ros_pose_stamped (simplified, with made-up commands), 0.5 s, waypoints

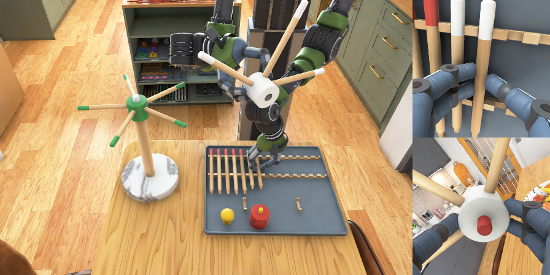R 689 -187 1396, 88 47 -5, 38 -77 -52, 42, tips 0 -28 144, 12 31 147, -12 31 147. L 544 -117 974, 1 -23 -97, -2 97 -23, 7, tips 0 12 145, 12 -12 146, -12 -12 146. Base. Camera 1234 -270 1762, -72 -2 -69, -3 100 0
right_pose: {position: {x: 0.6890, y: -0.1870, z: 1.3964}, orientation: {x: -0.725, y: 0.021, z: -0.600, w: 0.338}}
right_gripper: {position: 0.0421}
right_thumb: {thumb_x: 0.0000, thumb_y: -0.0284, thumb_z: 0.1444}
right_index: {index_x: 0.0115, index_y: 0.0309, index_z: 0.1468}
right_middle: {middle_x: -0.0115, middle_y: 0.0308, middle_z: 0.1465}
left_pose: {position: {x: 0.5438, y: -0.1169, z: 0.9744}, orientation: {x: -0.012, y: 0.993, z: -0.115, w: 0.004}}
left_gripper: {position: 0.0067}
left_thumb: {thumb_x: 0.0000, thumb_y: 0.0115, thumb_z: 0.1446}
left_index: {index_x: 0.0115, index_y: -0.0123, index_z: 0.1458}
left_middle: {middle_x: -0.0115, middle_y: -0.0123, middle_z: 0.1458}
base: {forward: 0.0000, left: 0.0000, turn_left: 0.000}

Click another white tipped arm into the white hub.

right_pose: {position: {x: 0.6910, y: -0.1877, z: 1.3952}, orientation: {x: -0.725, y: 0.021, z: -0.599, w: 0.339}}
right_gripper: {position: 0.0274}
right_thumb: {thumb_x: 0.0000, thumb_y: 0.0015, thumb_z: 0.1324}
right_index: {index_x: 0.0115, index_y: 0.0043, index_z: 0.1379}
right_middle: {middle_x: -0.0115, middle_y: 0.0049, middle_z: 0.1382}
left_pose: {position: {x: 0.5468, y: -0.1191, z: 1.0014}, orientation: {x: -0.012, y: 0.993, z: -0.115, w: 0.000}}
left_gripper: {position: 0.0000}
left_thumb: {thumb_x: 0.0000, thumb_y: -0.0149, thumb_z: 0.1281}
left_index: {index_x: 0.0115, index_y: 0.0102, index_z: 0.1343}
left_middle: {middle_x: -0.0115, middle_y: 0.0102, middle_z: 0.1343}
base: {forward: 0.0002, left: -0.0002, turn_left: -0.001}
